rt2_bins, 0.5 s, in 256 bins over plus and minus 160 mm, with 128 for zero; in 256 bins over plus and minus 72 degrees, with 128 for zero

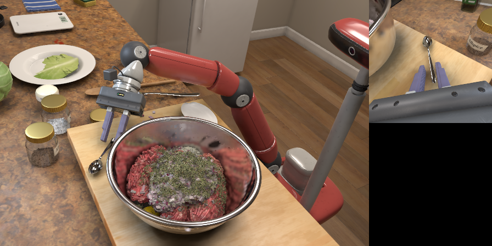R 671 42 964, 51 60 -62, 76 -65 0, 24. Camera 882 704 1555, -42 -67 -61, -88 47 10

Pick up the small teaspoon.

0 129 129 124 128 128 128 200
